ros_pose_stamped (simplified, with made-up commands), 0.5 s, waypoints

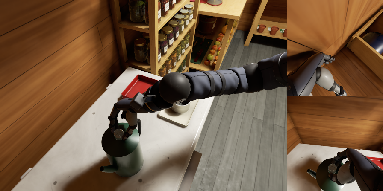R 550 -19 200, 12 50 -85, 97 -25 0, 25, tips 15 24 124, 23 65 125, 6 63 125, -10 40 65, -21 39 59. L 455 344 410, 76 -63 12, -59 -76 -26, 96, tips 15 12 123, 21 -106 124, 4 -106 125, -13 -107 122, -28 -104 102. Camera 335 173 649, 36 -58 -74, -88 -47 -6
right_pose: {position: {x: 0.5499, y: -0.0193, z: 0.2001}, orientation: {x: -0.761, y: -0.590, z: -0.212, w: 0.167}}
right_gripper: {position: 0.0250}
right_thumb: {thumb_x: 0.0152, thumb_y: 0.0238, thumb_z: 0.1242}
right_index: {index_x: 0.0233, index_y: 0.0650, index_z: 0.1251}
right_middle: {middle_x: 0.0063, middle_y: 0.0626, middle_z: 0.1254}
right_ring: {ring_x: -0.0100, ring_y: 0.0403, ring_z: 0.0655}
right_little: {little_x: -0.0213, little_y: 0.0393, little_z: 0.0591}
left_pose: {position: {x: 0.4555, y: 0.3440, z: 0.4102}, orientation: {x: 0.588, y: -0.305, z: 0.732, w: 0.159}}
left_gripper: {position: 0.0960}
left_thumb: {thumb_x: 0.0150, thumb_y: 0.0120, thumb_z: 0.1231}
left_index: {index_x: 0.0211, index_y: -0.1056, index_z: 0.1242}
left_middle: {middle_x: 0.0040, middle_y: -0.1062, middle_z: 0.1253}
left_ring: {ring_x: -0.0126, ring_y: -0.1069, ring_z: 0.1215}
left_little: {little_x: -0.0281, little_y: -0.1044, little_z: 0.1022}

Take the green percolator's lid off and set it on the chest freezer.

right_pose: {position: {x: 0.5535, y: -0.0243, z: 0.2305}, orientation: {x: -0.764, y: -0.588, z: -0.210, w: 0.163}}
right_gripper: {position: 0.0087}
right_thumb: {thumb_x: 0.0162, thumb_y: 0.0370, thumb_z: 0.1212}
right_index: {index_x: 0.0227, index_y: 0.0591, index_z: 0.1234}
right_middle: {middle_x: 0.0063, middle_y: 0.0555, middle_z: 0.1221}
right_ring: {ring_x: -0.0099, ring_y: 0.0402, ring_z: 0.0599}
right_little: {little_x: -0.0200, little_y: 0.0398, little_z: 0.0550}
left_pose: {position: {x: 0.4554, y: 0.3441, z: 0.4105}, orientation: {x: 0.588, y: -0.305, z: 0.732, w: 0.159}}
